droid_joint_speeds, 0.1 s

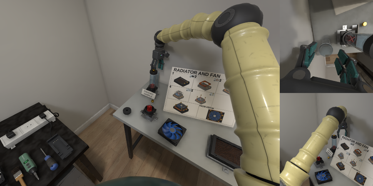R joints 122 6 29 59 -29 -71 -15, 959 -98 168, -1 0 -100, -61 79 1, 66. Torso joints 578. Base. Camera 136 3 586, 77 4 -64, 5 -100 0

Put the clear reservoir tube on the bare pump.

[-0.09, 0.00, -0.04, 0.04, -0.01, 0.14, 0.00, 0.41, 0.001, 0.000, 0.000, 0.00]
